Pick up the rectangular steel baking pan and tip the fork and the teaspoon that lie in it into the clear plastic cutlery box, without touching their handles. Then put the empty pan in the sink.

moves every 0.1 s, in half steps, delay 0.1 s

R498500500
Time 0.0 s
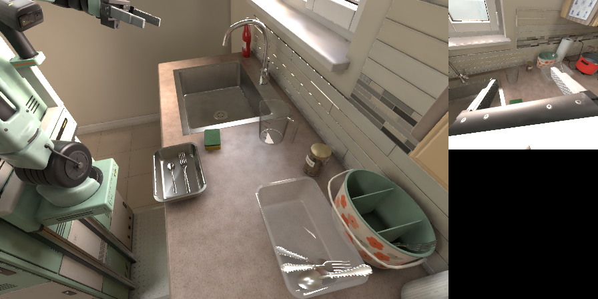C547 R457544405593534486495473404110e392505331

R503514492502504502500
R514536480504512503500
R524562465505522507500
R533580454507528509500
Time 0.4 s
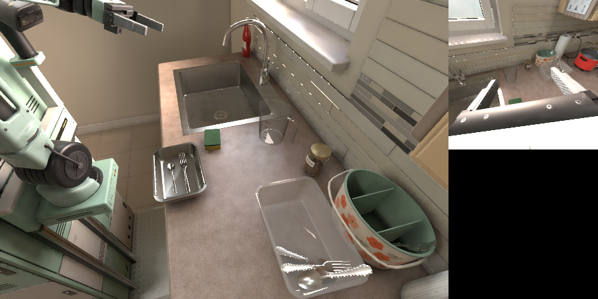C547 R459549402591536482491475404110e392505332

R536590445509532511500
R537594443512534513500
R538594445512534513500
R536590445512534513500
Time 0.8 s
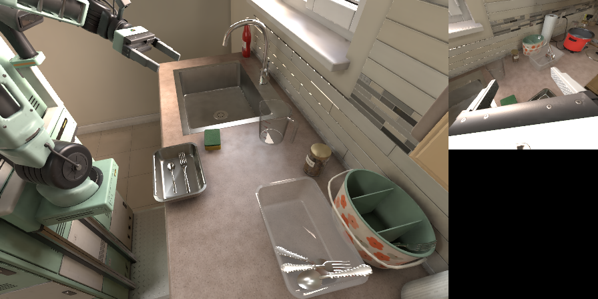C547 R466567391582545465471480407110e394505338

R536588445510536513500
R534586447510536513460
R532582452512536513460
R529578454512534513460
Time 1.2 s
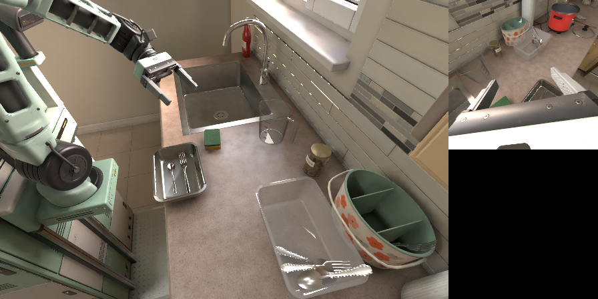C547 R474585380567555449450483415110e398506347

R527574456512534513460
R525572459512536513464
R523568461512536513500
R520566465510534513500
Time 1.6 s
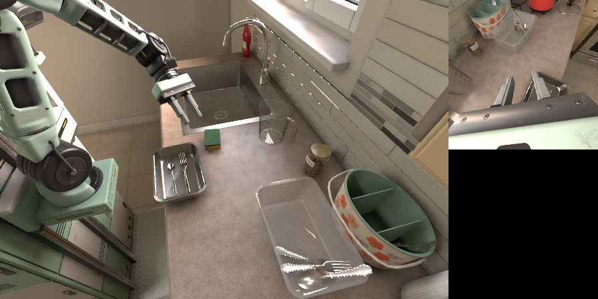C547 R479601371547564440431484429039e406508357

R516562468510534513500
R512558470511534511500e543522541
R509554473511536511500e543522535
R505552477512536513500e546524531
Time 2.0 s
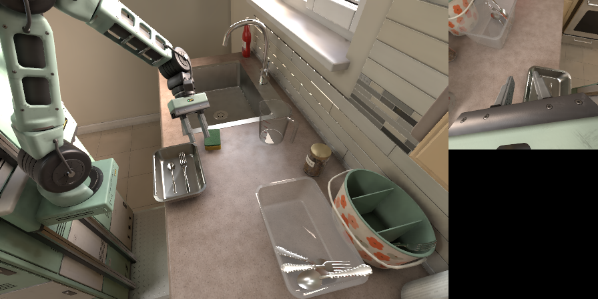C547 R483614365526572436417483447039e415512366

R502552480512536513500
R496546484512534513500
R493540489509530511500
R491530493509526509500
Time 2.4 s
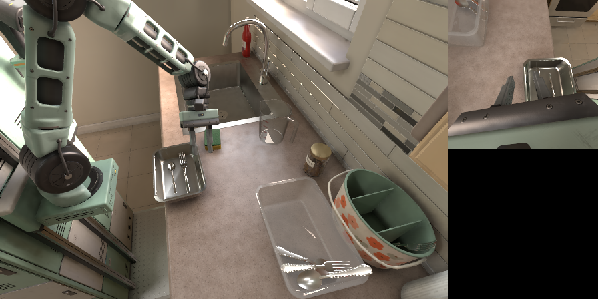C547 R483624361503578438408478467039e425517372

R494520497507518505500
hold
hold
hold
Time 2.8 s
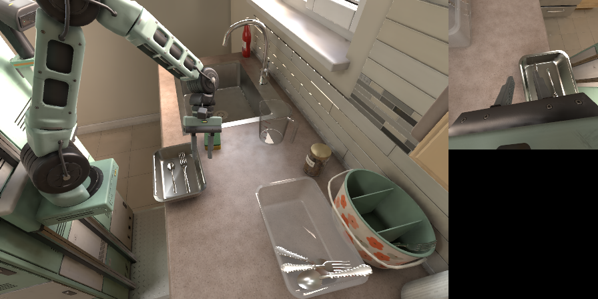C547 R482628360494581441406476476039e430520372

hold
hold
R496496500
hold
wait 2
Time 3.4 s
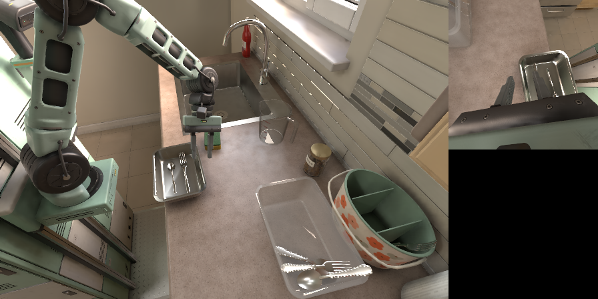C547 R482627360495581441406476476039e430519372

R495522507
R491546511
R489566509
R488572499
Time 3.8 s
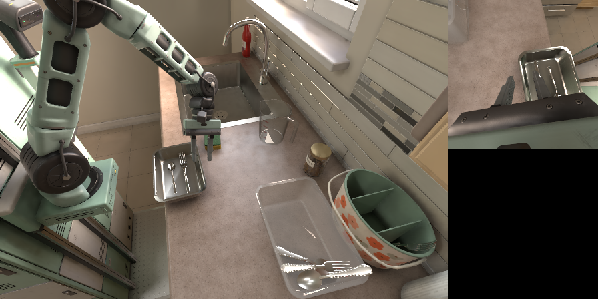C547 R481634362495581441406476476039e431521375

R489566491
R490556485
R490546485
R493534489
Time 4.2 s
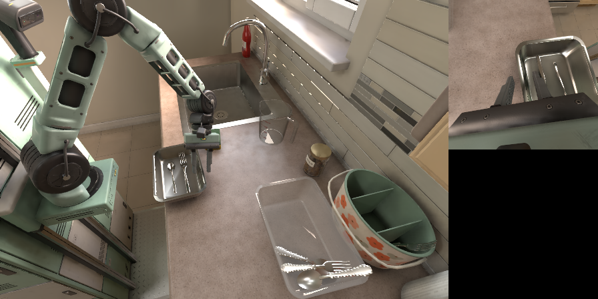C547 R479647360494580441406476476039e437528380

R495518493
hold
hold
R498498500500500500462
hold
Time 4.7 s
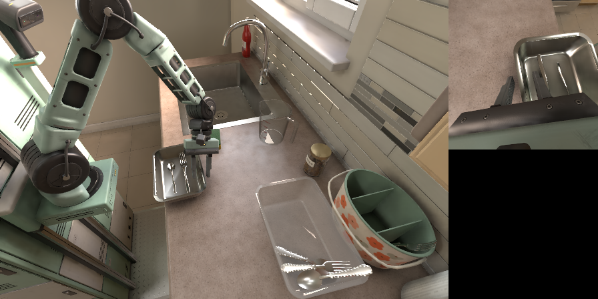C547 R479650358495581441406476476039e439530382

hold
hold
hold
hold
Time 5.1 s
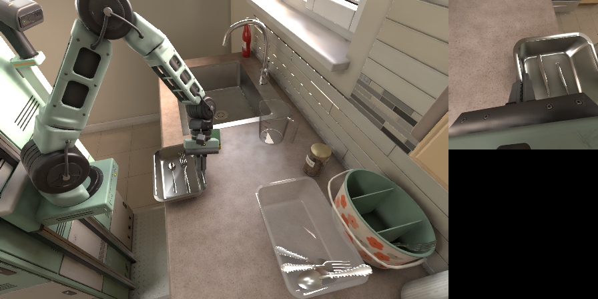C547 R479650358495581441406476476003e439530382

hold
hold
R500472500
R506442497
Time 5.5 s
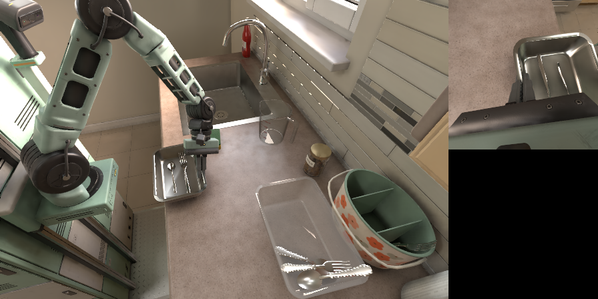C547 R479650358495581441406476476003e439530382

R519412492500498502500
R532400484
R551400476500496500500
R565412470
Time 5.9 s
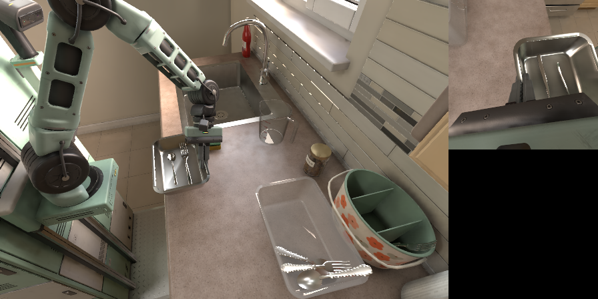C547 R484633356495581441406476475003e434522374

R578426462e509496477
R586436459500498498500
R589444457501496494500
R593448456503496490500
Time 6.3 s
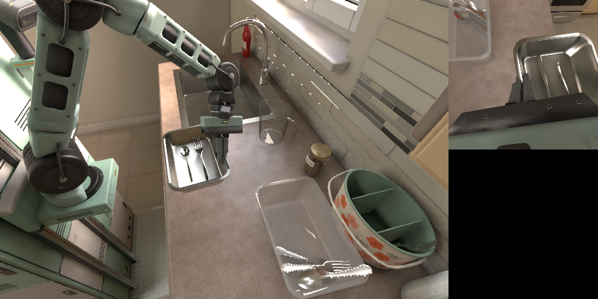C547 R501618348498581441406477473003e434520368

R595454456504498485500
R597456454506498483500
R597460452506498481500
R599462452506498481500
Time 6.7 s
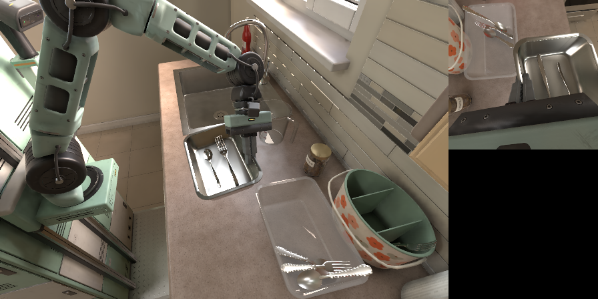C547 R521609338507582444405488471003e440522363

R601466453507498479500
R601468453507496477500
R601468451507496477500
R603470451509498477500
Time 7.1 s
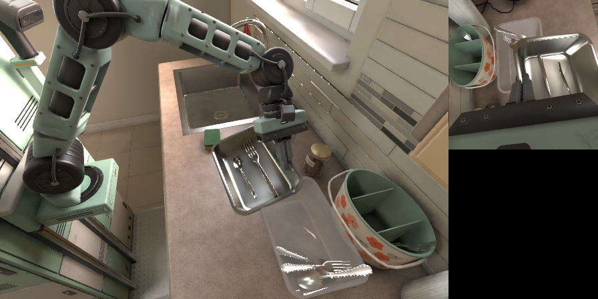C547 R542603328521583448405504469003e448525359

R601472449511498474500
R601472449511498472500
R601472449510496469500
R599474450510496469500
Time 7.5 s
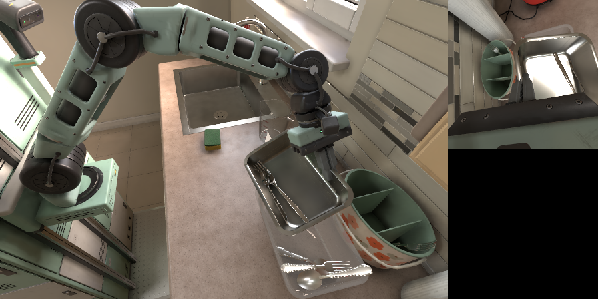C547 R563598317537581454408524469003e457531352

R579476458510498471500
R559480469509498477500
R530486484506498485500
R510492497
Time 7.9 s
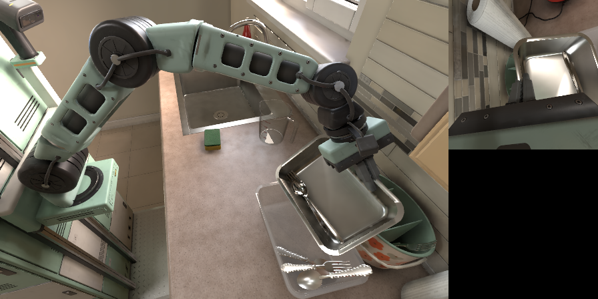C547 R578594308552575459415543469003e463536344

hold
hold
R496498502
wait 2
R497498504500500502500
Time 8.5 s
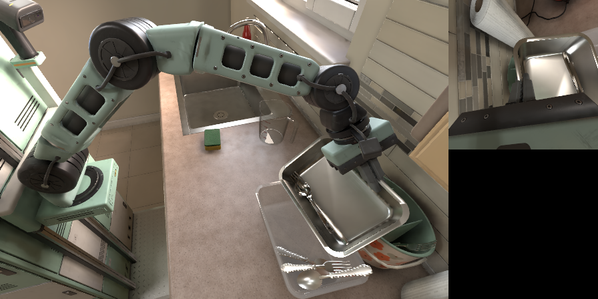C547 R579594308554574460416544469003e464536343

hold
hold
hold
R496490499505500489500
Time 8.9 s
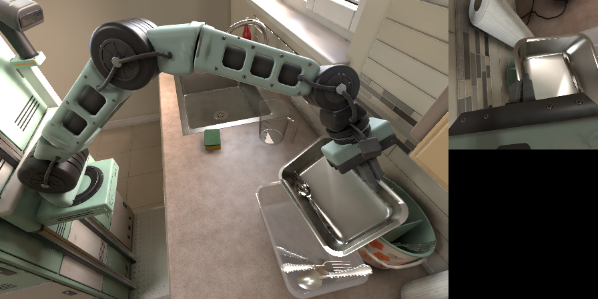C547 R579594309553575460415544469003e464537343

R495484495507500479500
R493482489511500472500
R493482489512500470500
R488484485514500466500
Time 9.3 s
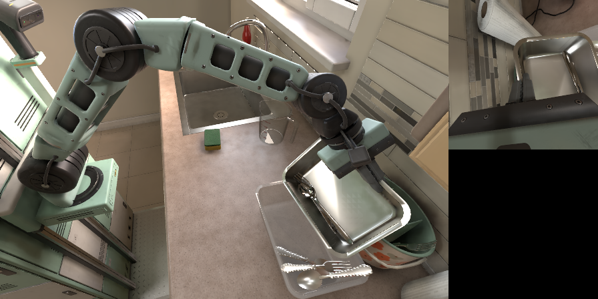C547 R579592307564568464423558472003e460533343

R486488488514500466500
R482492484512500466500
R480494486512500466500
R476496485514500466500
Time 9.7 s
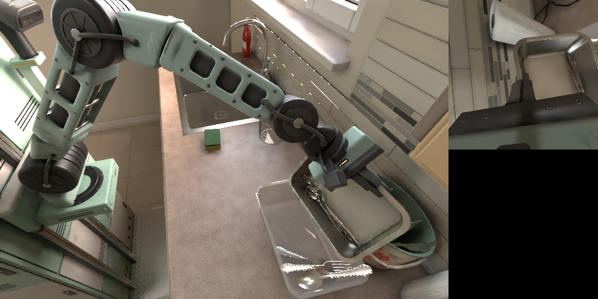C547 R576591304580552469441578478003e454528344

R472498485514500466500
R470498486512500468500
R468498486510500471500e494496501
R464492486510500471500e493494495
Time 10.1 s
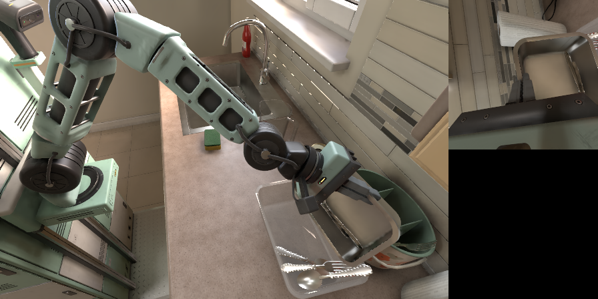C547 R571591301590535473461591486003e452526347

R462490487510500471500e495494491
R460490489512500470500e497496490
R460492489513502472500e501500490
R460494489511500472500e505502489
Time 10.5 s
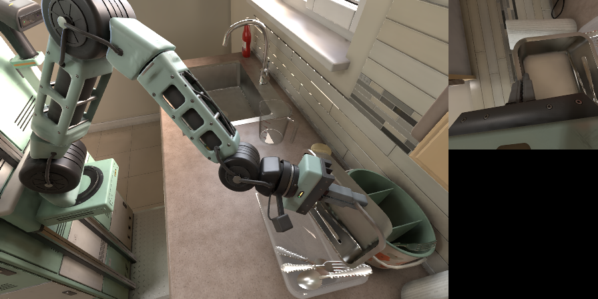C547 R564590298595517475480598493003e451525346

R460496487511500472500e511506489
R464498488509500475500e515510488
R469498492507500477500e515512490
R481498494504500485500
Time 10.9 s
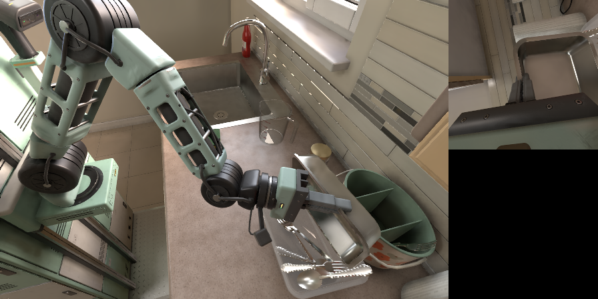C547 R557590295597501475499600500003e453526344

hold
hold
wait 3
R498494500502500498500
hold
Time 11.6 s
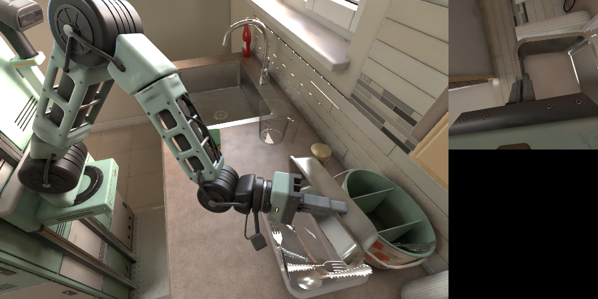C547 R556590295597498476503600501003e454527343

hold
hold
R483484524494494497500
R468470550485488496500
R455460578479484493500
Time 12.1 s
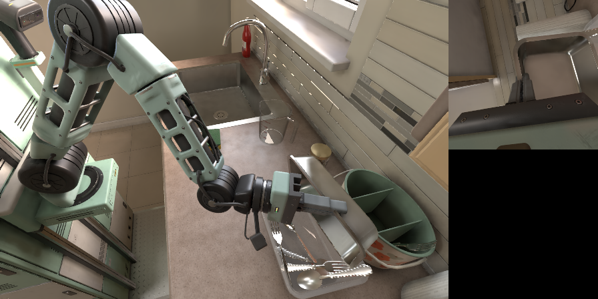C547 R555589296597496477504600500003e453526344

R447460595475480491500
R445464608471478492500
R445468612471476492500
R449474613471478492500
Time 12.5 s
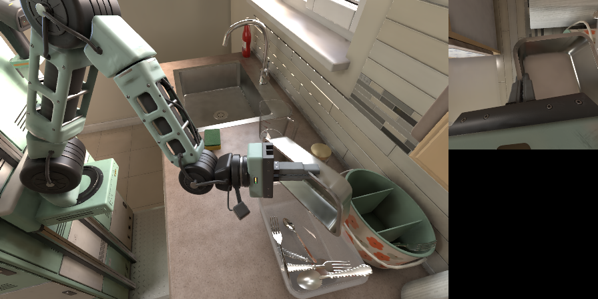C547 R545582314599490491509598483003e444520348

R449480613471478492500
R450486615471476492500
R450488617473476491500
R450492619473476491500
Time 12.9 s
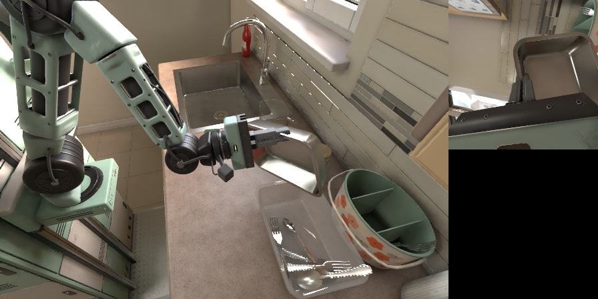C547 R536578337598485510518592465003e435516352

R452496619471476492500
R452498617471476492500
R454500616471478492500
R454504618471476492500
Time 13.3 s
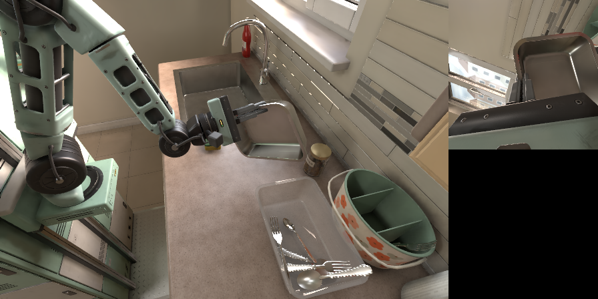C547 R526578361594484529529582451003e429514356

R456506620471476492500
R456510618471476492500
R456512618471476492500
R456514618469476492500
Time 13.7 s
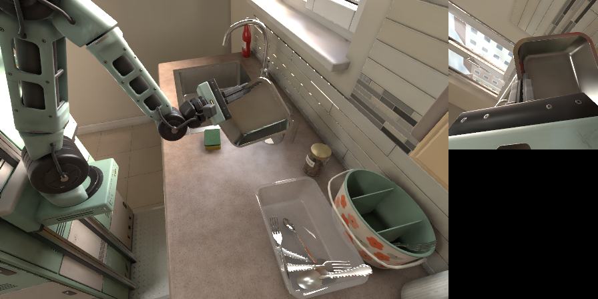C547 R518580385588487547542569441003e424513360

R458518616469476492500
R458520616469474492500
R460522616469474492500
R462522614469476492500
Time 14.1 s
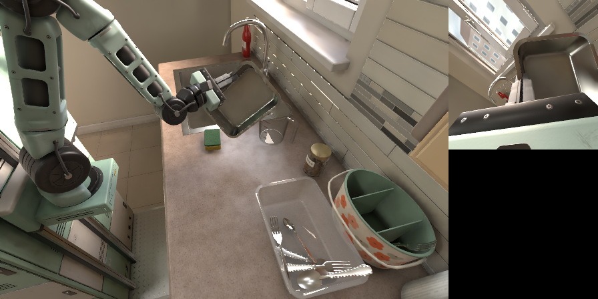C547 R510584409577495563556552436003e421514365

R463526611469476492500
R465528607469476492500
R467528605469476492500
R467528605469474490500
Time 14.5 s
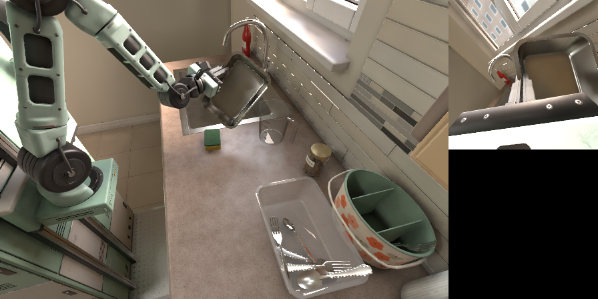C547 R503589432566507575569535437003e419515371

R471530604469474490500
R472534600469476492500
R474534598469476492500
R475536596469476490500
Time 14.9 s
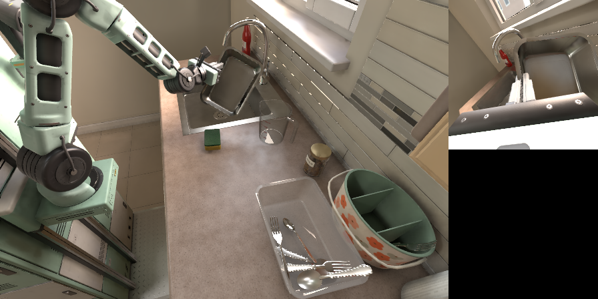C547 R497596454552521583581517444003e419518379

R477540593467476490500
R479546589467476492500
R478552585469476492500
R480562581469476492500
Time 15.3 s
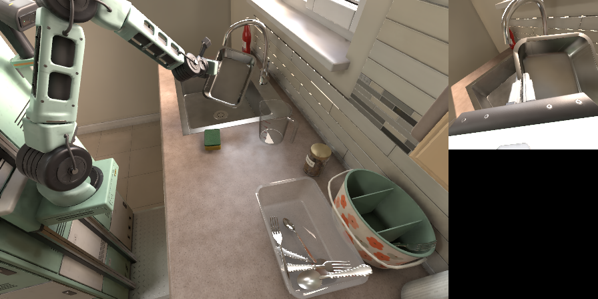C547 R493605473539538584590501457003e420524387

R479568577469476490500
R482578571469476490500
R484590564469476492500
R484602552471476492500
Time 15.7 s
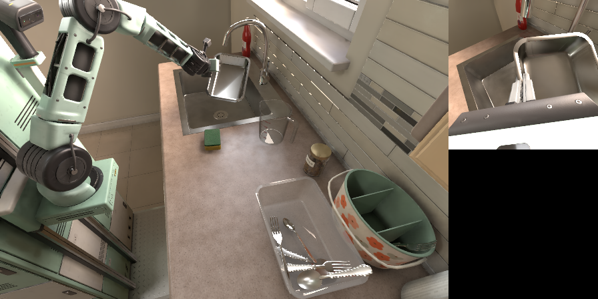C547 R490620490528554579596488475003e426534397

R485608540471478492500
R485612526473478491500
R488614516473480491500
R490618503475482493500
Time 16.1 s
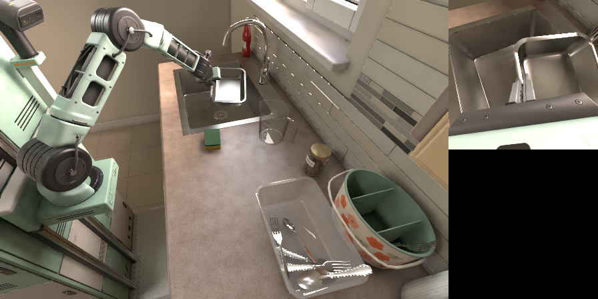C547 R487642499518569570598480494003e433548407

R492618497479484493500
R497616490483486494500
R495614491487490496500
R495596493492494497500
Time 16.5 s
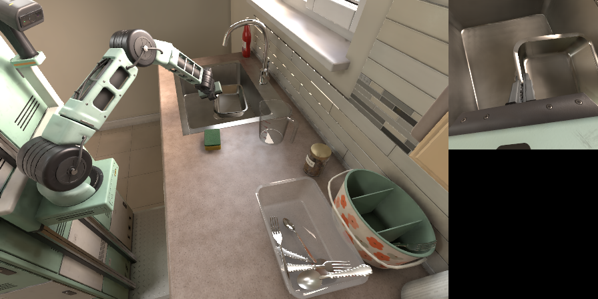C547 R486667499513578561597477509003e435565415

R498574496
R498538498
R500512498
hold
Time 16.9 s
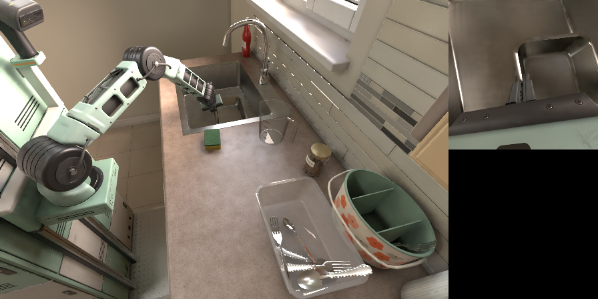C547 R485683498512580558596477513003e438576418

hold
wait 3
R500496498500500496500
hold
R498496498500500498500
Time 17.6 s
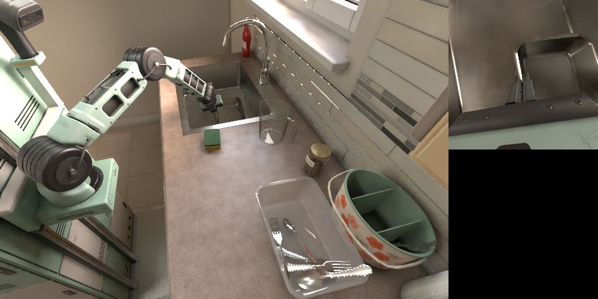C547 R486683498512580558596476512003e438576418

hold
hold
hold
R500512500
R500530498
